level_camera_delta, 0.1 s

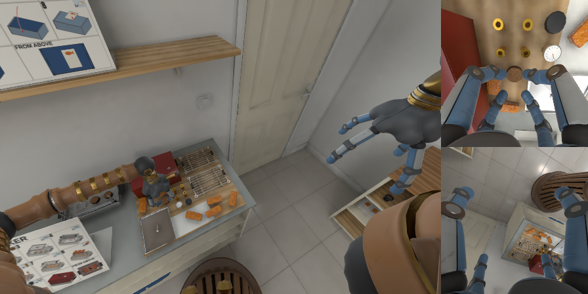R 436 377 300, 0 100 0, -99 0 -12, 195, tips 0 -110 179, 109 0 179, 0 109 179, -109 0 179. L -315 833 379, 0 100 0, 95 0 -30, 50, tips 0 35 179, 35 0 179, 0 -35 179, -35 0 179. Base. Camera 906, 0 75 66, 100 0 0

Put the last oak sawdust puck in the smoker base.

R500500500 L500504500500500500499t500500500i500500500m500500500r499500500 B500500500
